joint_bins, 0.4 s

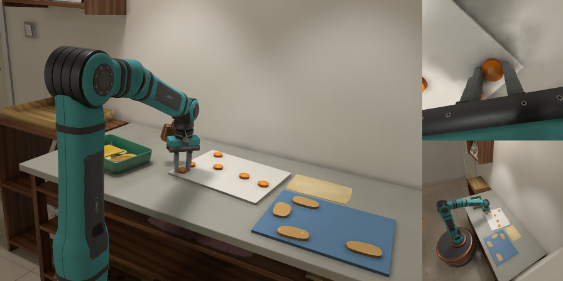R joints -1 -3 117 0 66 -44, 595 7 24, 0 0 -100, -71 71 0, 33. Camera -574 -574 600, 87 35 -33, 40 -92 7

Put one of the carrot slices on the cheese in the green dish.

120 122 113 128 149 136 73
